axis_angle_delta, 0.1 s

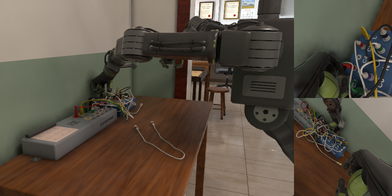R 396 -202 200, 1 0 -100, 97 25 1, 13, tips 17 27 107, 17 67 108, 7 44 74, -10 40 66, -21 39 60. L 656 -27 67, 7 12 -99, -90 45 -1, 2, tips 19 -33 108, 19 -54 110, 6 -45 63, -10 -43 55, -22 -42 51. Base. Camera 33 881 333, 40 -89 -23, -91 -41 1

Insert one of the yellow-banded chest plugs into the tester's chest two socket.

right position: 0.0 0.0 0.0; gripper: 1.3; thumb: 0.0 -0.1 0.0; index: 0.0 0.0 0.0; middle: 0.0 0.0 0.0; ring: 0.0 0.0 0.0; little: 0.0 0.0 0.0
left position: -0.1 0.0 -1.0; rotation: 0.70 0.70 -0.15 0.1; gripper: 0.0; thumb: 0.1 -2.1 -1.4; index: 0.5 2.3 -1.9; middle: 0.0 0.0 0.0; ring: 0.0 0.0 0.0; little: 0.1 0.1 0.0
base: 0.0 0.0 0.0
